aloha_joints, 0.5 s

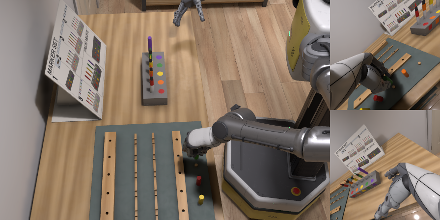R joints 30 81 -40 117 -87 28 -104, 526 -186 140, -2 90 -43, 91 -16 -38, 104, tips 9 -10 133, 25 112 135, 6 113 135, -11 113 131. L joints 81 113 -100 127 -115 35 -132, 438 436 85, 0 1 -100, -100 -1 0, 7, tips 17 -38 134, 26 -62 135, 7 -61 135, -11 -44 66. Torso joints 660. Base. Camera 460 1104 1145, 8 -62 -78, -99 -13 0
[1.408, 1.971, -1.749, 2.217, -2.015, 0.617, -2.304, 0.07, 0.017, -0.038, 0.134, 0.026, -0.062, 0.135, 0.007, -0.061, 0.135, -0.011, -0.044, 0.066, 0.524, 1.409, -0.693, 2.047, -1.513, 0.497, -1.808, 1.00, 0.009, -0.010, 0.133, 0.025, 0.112, 0.135, 0.006, 0.113, 0.135, -0.011, 0.113, 0.131, 0.660, 0.000, 0.000, 0.000]

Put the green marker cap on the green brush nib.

[1.680, 1.750, -1.739, 2.241, -1.929, 0.863, -2.158, 0.00, 0.017, -0.048, 0.130, 0.025, -0.057, 0.133, 0.006, -0.056, 0.133, -0.011, -0.045, 0.061, 0.525, 1.410, -0.692, 2.049, -1.512, 0.497, -1.807, 1.00, 0.009, -0.010, 0.133, 0.025, 0.112, 0.135, 0.007, 0.113, 0.135, -0.011, 0.113, 0.131, 0.659, 0.000, 0.000, 0.000]
